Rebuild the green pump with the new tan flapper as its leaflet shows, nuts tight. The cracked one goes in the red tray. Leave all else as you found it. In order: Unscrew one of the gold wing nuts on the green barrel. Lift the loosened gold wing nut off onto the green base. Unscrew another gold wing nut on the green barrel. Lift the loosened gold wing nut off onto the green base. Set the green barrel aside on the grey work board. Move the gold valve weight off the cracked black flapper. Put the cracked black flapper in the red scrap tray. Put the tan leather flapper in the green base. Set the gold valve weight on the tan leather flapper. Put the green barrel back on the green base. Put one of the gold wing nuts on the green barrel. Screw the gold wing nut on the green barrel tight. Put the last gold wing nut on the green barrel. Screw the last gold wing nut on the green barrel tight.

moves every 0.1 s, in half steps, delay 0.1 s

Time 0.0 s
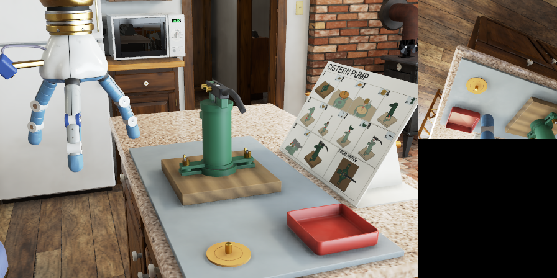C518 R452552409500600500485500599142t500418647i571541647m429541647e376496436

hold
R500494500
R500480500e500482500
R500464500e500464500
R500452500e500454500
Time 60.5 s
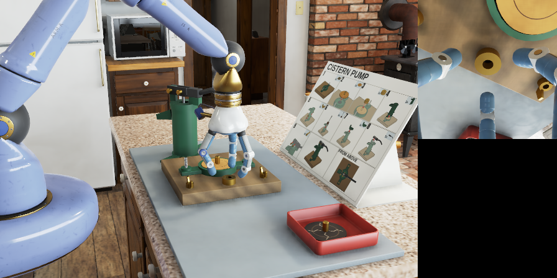C518 R508599505500600500596500528060t500462646i533519647m467519647e443491487

R500530500t500511500i490494500m511494500
R500524500t500511500i489494500m511494500
R500512500t500511500i489494500m511494500
R500504500t500506500i495497499m502499499
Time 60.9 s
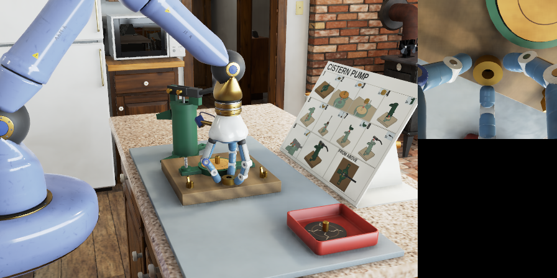C518 R508605505500600500596500528035t500475646i522513647m478513647e445493488

Rt500503498i496497497m505497497
Rt500505497i492495495m510494495
Rt500507496i490493494m512493494
R500496500i490494496m511494495
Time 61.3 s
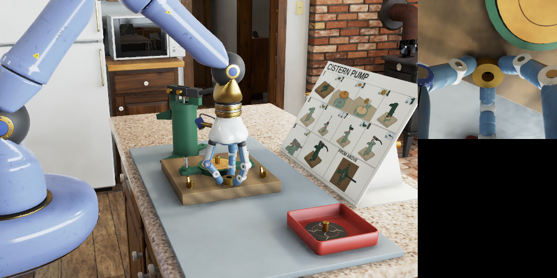C518 R508606505500600500596500528026t500479646i518510646m482510646e445493488

R500476500i490495496
R500454502
R497442508
R493446517
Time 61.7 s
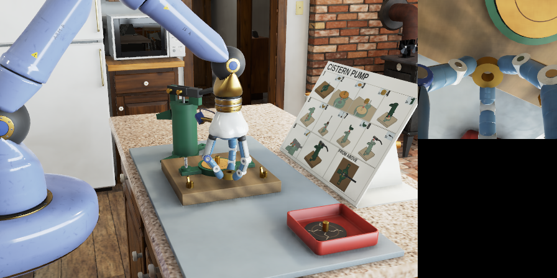C518 R508601505500600500596500528026t500479646i518510646m482510646e443492487

R490464539
R485484556
R479498568
R479502568
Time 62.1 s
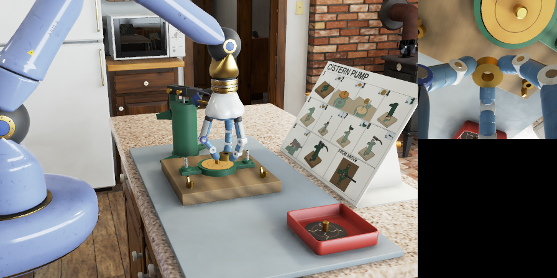C518 R505593515500600500596500528026t500479646i518510646m482510646e439490490

R483502560
R486502548
R492502527
R496500510
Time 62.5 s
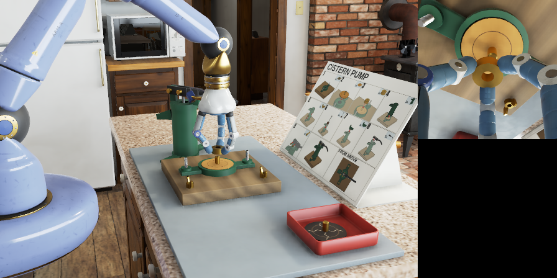C518 R502594525500600499596500528026t500479646i518510646m482510646e438491493

hold
hold
R498506502502500500500
R498514502504500501500i489496496m509493496
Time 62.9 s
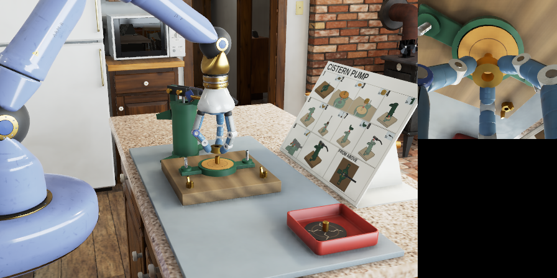C518 R501594527500600500596500528026t500479646i518510646m482510646e438491494

R502516498
R505514497
R502514498i491495495m511494495
R498516500
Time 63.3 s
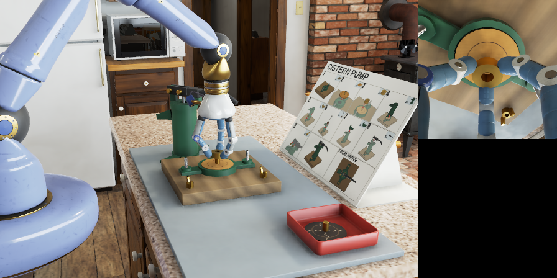C518 R501598527500600501596500528026t500479646i517511646m481509646e440492494

R498516500
R498518500
R500516500
R500512500
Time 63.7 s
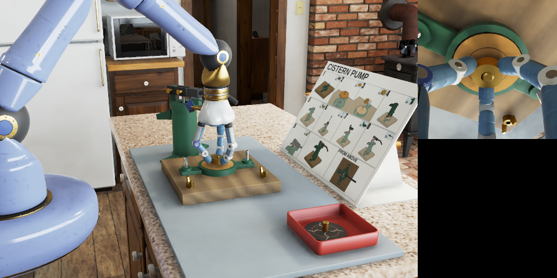C518 R501601527499600501596500528026t500479646i517511646m481510646e441493495

hold
Ri491495496m511496495
hold
hold
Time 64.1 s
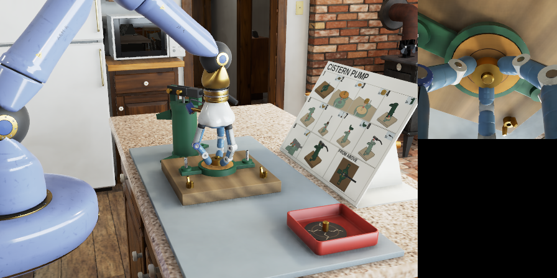C518 R501602527500600501596500528026t500479646i518510646m482510646e441493495

R500504500t500504499i495497498m505498498
Rt500499500i499500500m500499500
Ri501500500m499500500
Rt500498500i501501500m499500500
Rt500498500i502501500m498501500
R500500500t500497500i503502500m497502500
R500478500t500489501i510506501m490506501
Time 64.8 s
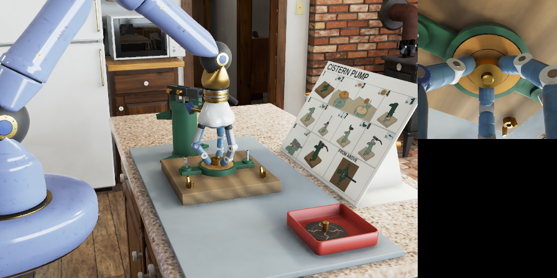C518 R501602527500600501596500528029t500477645i519511645m480510645e441493495

R498450500t500481501i516509501m483510501
R488426496500504500500t500481501i516509501m483510501
R481414495498508500500t500483500i516509500m485510500
R470400499498512500500t500485500i515509500m486509500
